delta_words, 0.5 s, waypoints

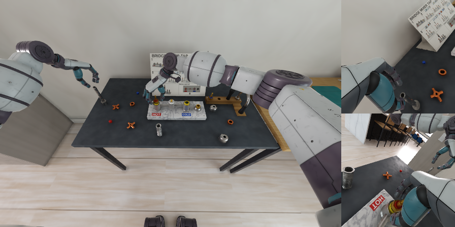R -94 515 519, 0 100 0, -97 0 -25, 45, tips 21 25 153, 33 90 154, 9 91 154. L -492 432 589, 0 100 0, -38 0 -93, 34, tips 21 -31 153, 34 -85 155, 9 -85 154. Base. Head 1 52. Camera 1407, 0 78 62, 100 0 0

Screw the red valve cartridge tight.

R down 1 ccw 58 close 2t500502500m500500501 L left 1 tipaway 0 open 1t500500500i500501500m500501500 B500500500
